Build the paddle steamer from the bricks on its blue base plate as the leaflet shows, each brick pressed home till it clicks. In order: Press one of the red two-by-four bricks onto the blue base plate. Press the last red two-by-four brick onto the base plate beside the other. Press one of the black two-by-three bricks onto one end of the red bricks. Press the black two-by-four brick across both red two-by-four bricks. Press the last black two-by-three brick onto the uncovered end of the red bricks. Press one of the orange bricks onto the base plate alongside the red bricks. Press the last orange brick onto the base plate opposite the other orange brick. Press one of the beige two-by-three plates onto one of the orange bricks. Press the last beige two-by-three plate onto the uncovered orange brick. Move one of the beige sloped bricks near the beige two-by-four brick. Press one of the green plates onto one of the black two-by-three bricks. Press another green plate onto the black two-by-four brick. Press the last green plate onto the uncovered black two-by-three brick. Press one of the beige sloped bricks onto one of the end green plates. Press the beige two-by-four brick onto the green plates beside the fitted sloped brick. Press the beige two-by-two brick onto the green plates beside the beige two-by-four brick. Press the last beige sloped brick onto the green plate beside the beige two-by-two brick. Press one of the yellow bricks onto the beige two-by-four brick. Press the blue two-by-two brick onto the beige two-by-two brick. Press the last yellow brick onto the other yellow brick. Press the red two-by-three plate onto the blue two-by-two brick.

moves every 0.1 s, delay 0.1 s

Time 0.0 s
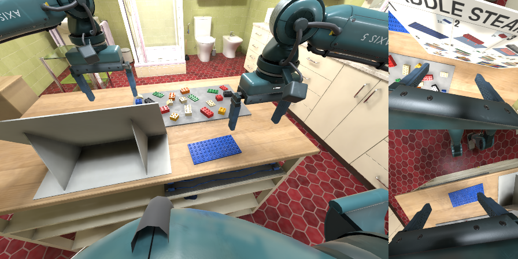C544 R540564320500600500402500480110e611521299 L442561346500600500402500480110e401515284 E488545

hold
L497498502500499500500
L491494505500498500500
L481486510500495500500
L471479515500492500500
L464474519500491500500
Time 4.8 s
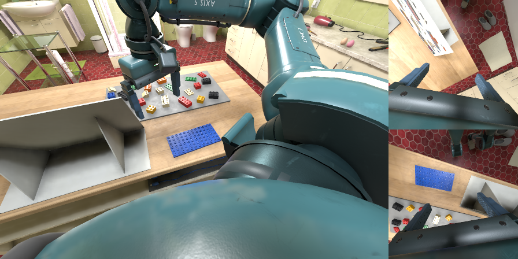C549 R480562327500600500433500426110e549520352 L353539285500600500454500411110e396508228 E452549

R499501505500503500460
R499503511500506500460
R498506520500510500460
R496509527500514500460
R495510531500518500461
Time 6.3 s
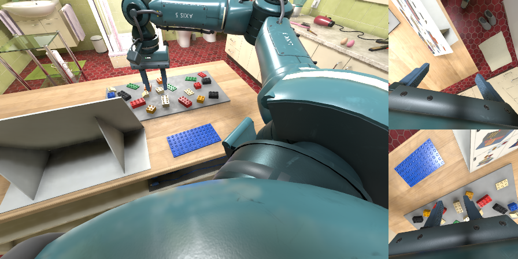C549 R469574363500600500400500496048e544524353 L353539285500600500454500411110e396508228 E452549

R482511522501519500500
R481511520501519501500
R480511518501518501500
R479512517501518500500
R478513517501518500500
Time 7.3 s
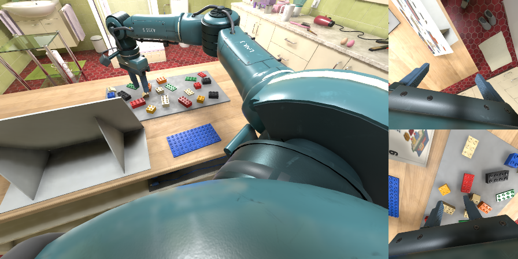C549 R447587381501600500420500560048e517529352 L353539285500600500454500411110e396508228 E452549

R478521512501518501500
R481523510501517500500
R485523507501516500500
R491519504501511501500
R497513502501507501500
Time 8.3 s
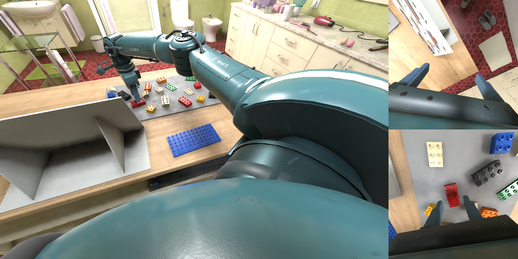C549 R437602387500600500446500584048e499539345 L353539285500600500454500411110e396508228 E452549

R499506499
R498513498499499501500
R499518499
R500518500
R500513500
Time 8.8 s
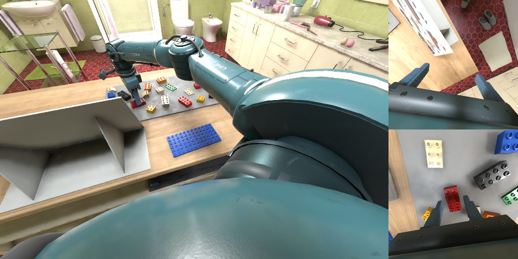C549 R437607386499600499446500584048e499541345 L353539285500600500454500411110e396508228 E452549

R500507500
R500503500
hold
hold
R500500500500500500460
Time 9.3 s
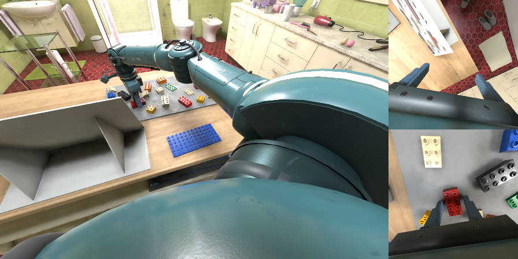C549 R437610386499600499446500584048e498543345 L353539285500600500454500411110e396508228 E452549

R500500500500500500460
R500500500500500500460
R500500500500500500464
hold
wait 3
R500492500
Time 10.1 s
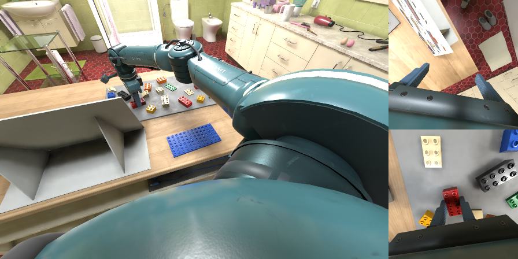C549 R437610386499600499446500584030e498543345 L353539285500600500454500411110e396508228 E452549

R501483501
R508473507500501500500
R518470514499502500500
R532476518499502500500
R545487516499503500500
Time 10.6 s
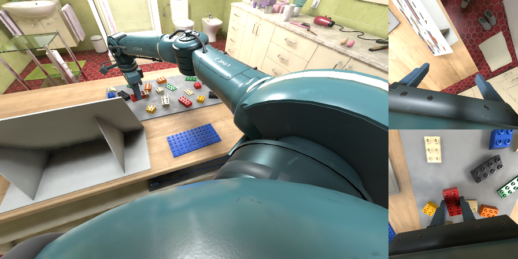C549 R440600389499600499447500585030e502538347 L353539285500600500454500411110e396508228 E452549

R553496507500503500500e559488519
R554500494499503500500
R552501481499503500500
R549501472499503500500
R543500465499503500500
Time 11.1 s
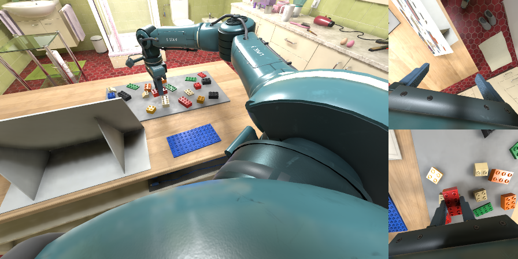C549 R466597389498600499451500587030e532533355 L353539285500600500454500411110e396508228 E452549

R539501460499503499500
R536501457499503499500
R534500455499503500500
R532500454499503500500
R530500453499503500500
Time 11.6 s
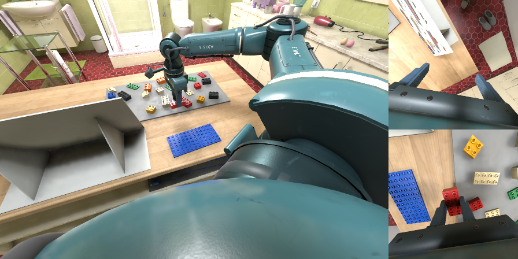C549 R487597369498600500456500590030e559534351 L353539285500600500454500411110e396508228 E452549

R529501452499503499500
R529503452499503499500
R527508456
R523514463499502500500
R515516475
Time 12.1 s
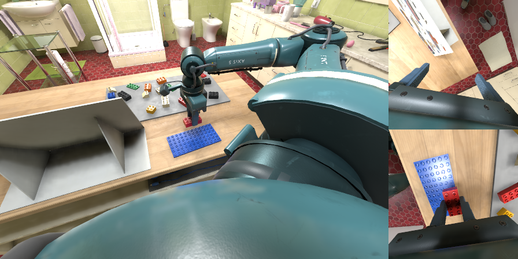C549 R502599345499600500460500592030e577536343 L353539285500600500454500411110e396508228 E452549

R507514488499501500500
R502508496
hold
hold
hold
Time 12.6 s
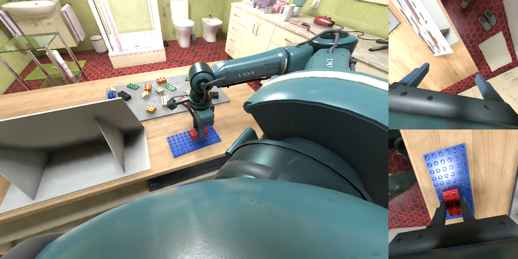C549 R506604338499600499462501592030e581537341 L353539285500600500454500411110e396508228 E452549

R502503503
R504506506501500499500
R505508505
R504507503
R504506502
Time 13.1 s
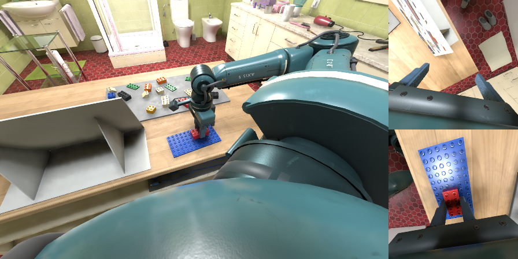C549 R508607339500600499462500592030e581538340 L353539285500600500454500411110e396508228 E452549

R503504502
R502503501
R501503500
R501502500
R500501501
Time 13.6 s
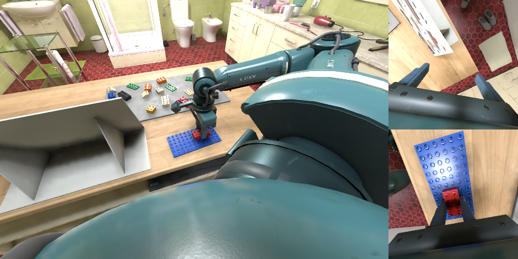C549 R509609340499600500462500592030e582538340 L353539285500600500454500411110e396508228 E452549

R501501501
R501502499
R501502500
hold
R501501501
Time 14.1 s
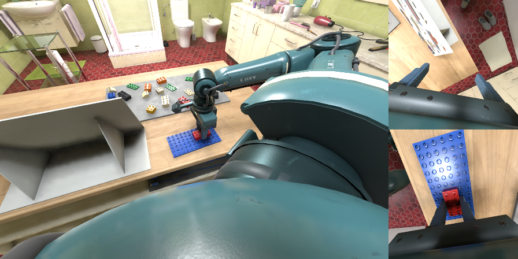C549 R509609340499600500462500593030e582538340 L353539285500600500454500411110e396508228 E452549

R501501499
R501502500
R501502501
hold
R501503501
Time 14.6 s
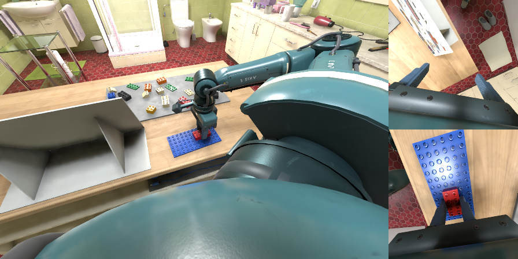C549 R509609340499600500462500592030e583538339 L353539285500600500454500411110e396508228 E452549

R501506500
R502510500
R502515500499500499500
R502520500
R502518500
R500501502500500500500
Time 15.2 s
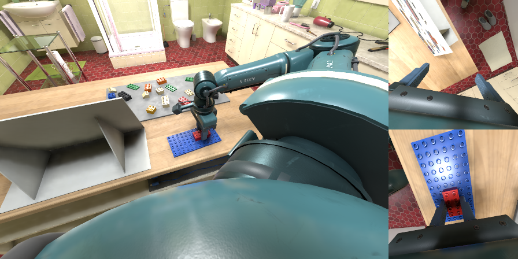C549 R509611341499600500462500593030e582538340 L353539285500600500454500411110e396508228 E452549

hold
hold
hold
hold
hold
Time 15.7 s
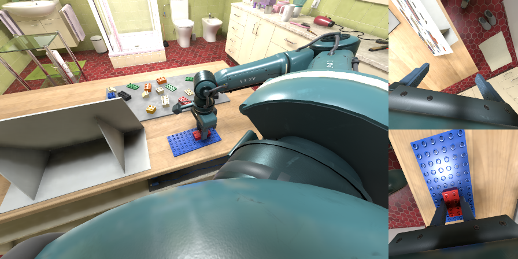C549 R509611341499600500462500593030e582538340 L353539285500600500454500411110e396508228 E452549

hold
R500501499500500500514
hold
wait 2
R500499500
R500493501
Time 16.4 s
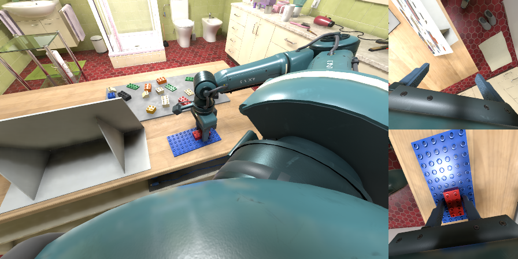C549 R509611340499600500462500593044e582538340 L353539285500600500454500411110e396508228 E452549

R499485502500501500503
R497479507500506500500
R494478513500511500500
R492483520500515500500
R491490525500517500500
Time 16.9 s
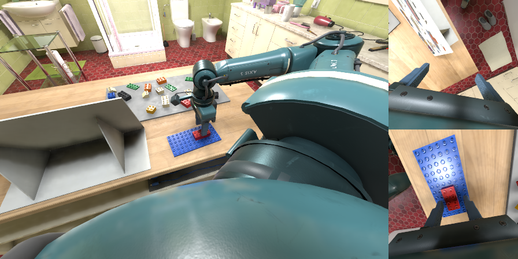C549 R508603343499600500470500595047e582538339 L353539285500600500454500411110e396508228 E452549

R490495527500519500500
R490498526500519499500
R490499526500518499500
R490500525500518500500
R491500525501519500500
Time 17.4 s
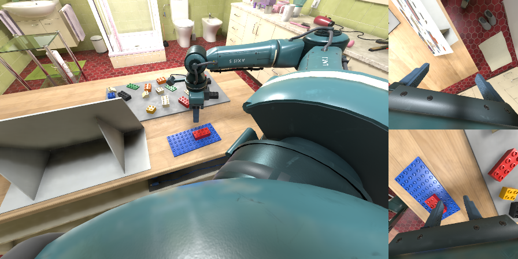C549 R503600357500600499502501600047e576537343 L353539285500600500454500411110e396508228 E452549

R491500525501519500500
R490500525500518500500
R490500525500518500500
R491501526501518500500e485497508
R491501526501519500500e484497508
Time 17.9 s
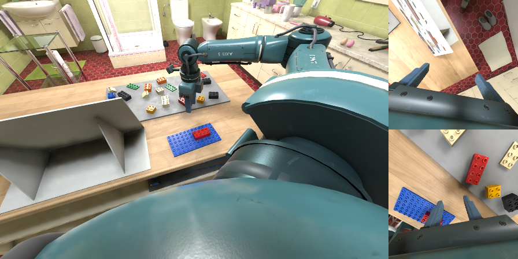C549 R498600370500600499535501594047e569537347 L353539285500600500454500411110e396508228 E452549

R490502526501519500500e483498507
R490504526501518500500e483501507
R491506526501517500500e482501507
R492507523500515500500e482502506
R494507516500511500500e487501504
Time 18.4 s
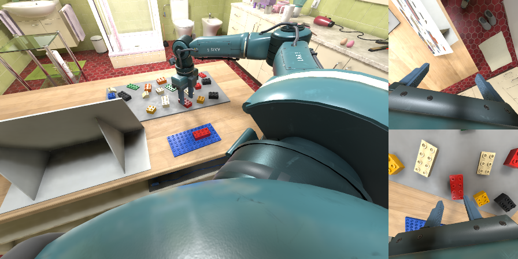C549 R493602383500600499564501577047e560537351 L353540285500600500454500411110e396508228 E452549

R497507508501507500500
R499504503
hold
R500500500500500500500
hold
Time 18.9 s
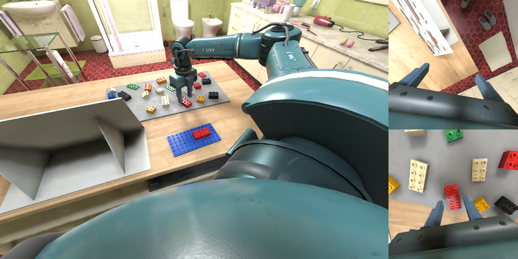C549 R492605388500600500573501569047e556537352 L353539285500600500454500411110e396508228 E452549

R500501500
R500505501
R499510502
R500511501
R500508501
R500505501500500501500
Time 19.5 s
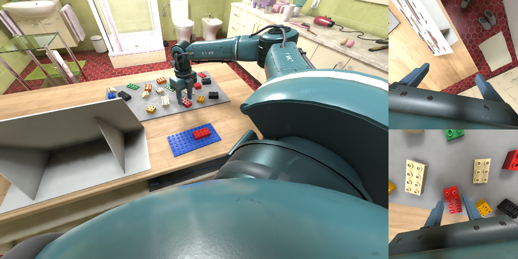C549 R492608388500600499573501569047e555538352 L353539285500600500454500411110e396508228 E452549

R500503500
hold
hold
R500500500500500500460
R500500500500500500460
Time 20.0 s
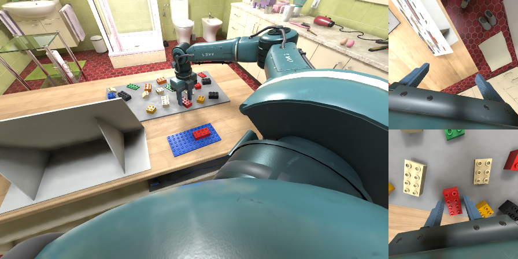C549 R491609388499600499573501569047e555539352 L353539285500600500454500411110e396508228 E452549

R500500500500500500460
R500500500500500500464
hold
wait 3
R500493500
R500485499500499500500
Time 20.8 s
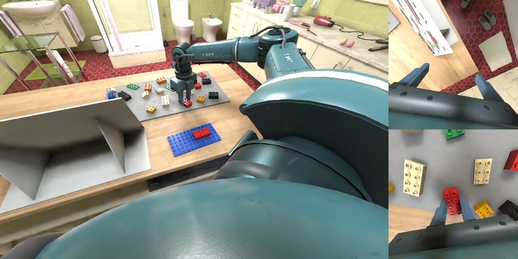C549 R491609388499600499573501569030e555539352 L353539285500600500454500411110e396508228 E452549

R500476494500495500500
R500473486500491500500
R499479477500486500500
R500488471500483500500
R500495469499481499500
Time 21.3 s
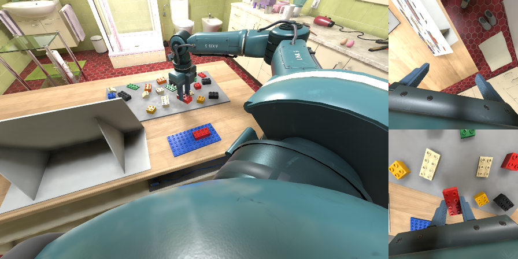C549 R491598381499600500561501579030e559536351 L353539285500600500454500411110e396508228 E452549

R500498469499481499500
R500499469499481500500
R500500469499482500500
R500500469499482500500
R500500470500481500500
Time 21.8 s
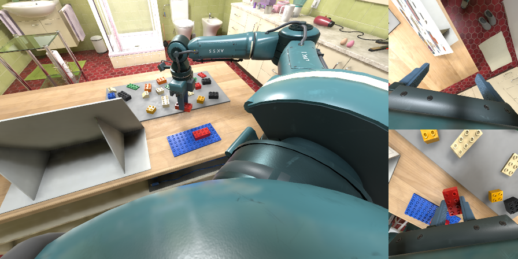C549 R491597365500600499531501595030e564536350 L353539285500600500454500411110e396508228 E452549

R500500471500481500500
R500500470499481500500
R500500469499481500500
R501501469500482500500
R501503469500482500500e499498499
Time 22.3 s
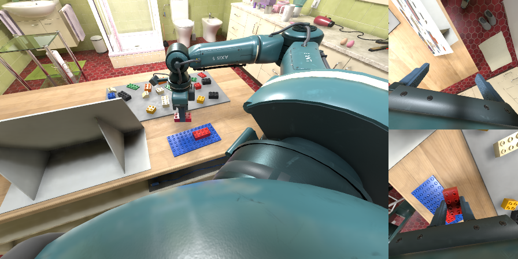C549 R491597349500600500496500600030e566536349 L353539285500600500454500411110e396508228 E452549

R500505469499481500500e497498500
R500508471499482500500e496500502
R500511474499484500500
R500511483500489500500
R500510492500493500500
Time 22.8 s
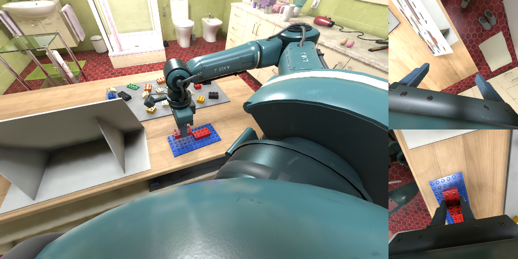C549 R491601334500600499466500594030e564537349 L353540285500600500454500411110e396508228 E452549

R500506497
hold
hold
hold
R502505501
R504509503
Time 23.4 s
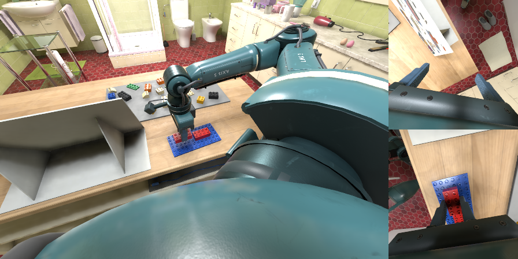C549 R492604333500600499462500593030e564537350 L353540285500600500454500411110e396508228 E452549

R506511503
R506509503
R504507502
R502504501
R501502500
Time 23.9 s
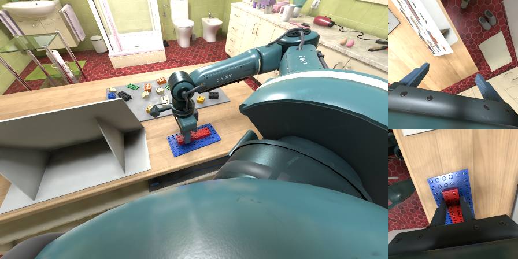C549 R494608335500600499462501593030e566539349 L353540285500600500454500411110e396508228 E452549

R501502500
hold
hold
R500501500
R501501500
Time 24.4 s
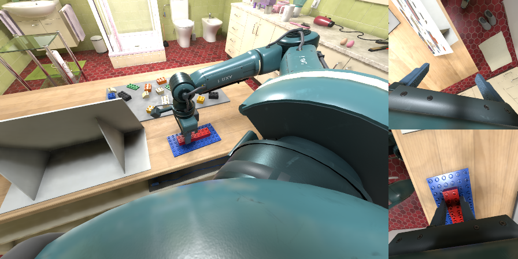C549 R494609335500600499462500593030e566539349 L353540285500600500454500411110e396508228 E452549

R501501501
R501502501
R501505501
R501508500
R501510500
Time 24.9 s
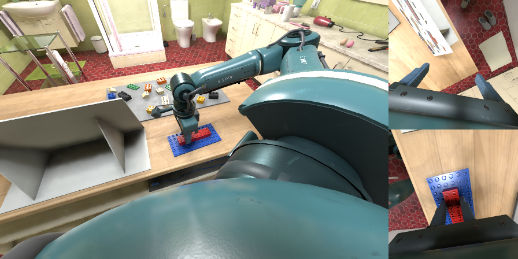C549 R494609335500600500462500593030e566539349 L353540285500600500454500411110e396508228 E452549

R501512500499499499500
R502513500
R502512500
R502513500
hold
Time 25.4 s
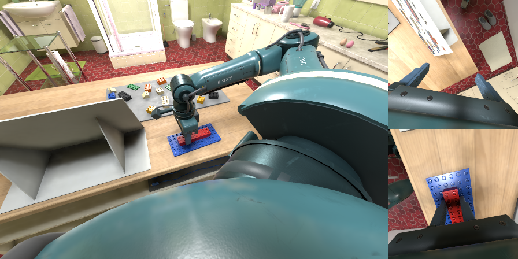C549 R494610335500600500462500592030e566539349 L353540285500600500454500411110e396508228 E452549

R502513500499500499500
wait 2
R500508499
R499503499500500500500
R499501498
R499501498500500500514
hold
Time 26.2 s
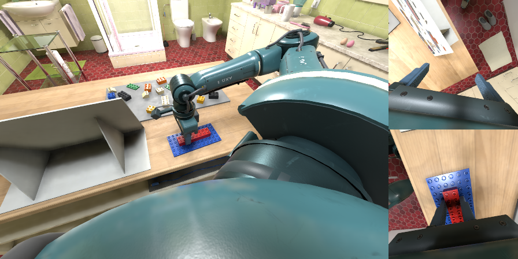C549 R494610334500600500462500592032e566539349 L353539285500600500454500411110e396508228 E452549

R500500500
hold
R500498500
R500493500
R500486502499501499503
